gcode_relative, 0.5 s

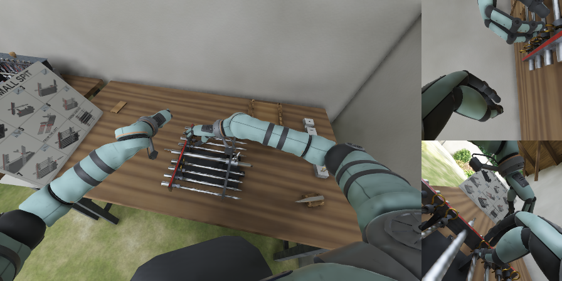R 509 -67 107, 19 38 -90, 40 81 43, 14, tips 12 25 105, 18 52 105, 3 52 105. L 596 27 171, 75 11 -66, -40 86 -31, 3, tips 13 -31 104, 18 -47 105, 3 -47 105. Base. Camera 109 -21 614, 60 -17 -78, -25 -97 2

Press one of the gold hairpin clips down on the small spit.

T1 G91 G1 X0.6 Y0.3 Z3.8 A0.0 B-0.2 C1.2 S13.9
T1 M100 (index) -0.6 1.5 1.2
T1 M100 (middle) 0.7 0.2 1.1
T2 G91 G1 X-21.6 Y10.6 Z-0.3 A0.0 B0.0 C0.0 S3.7
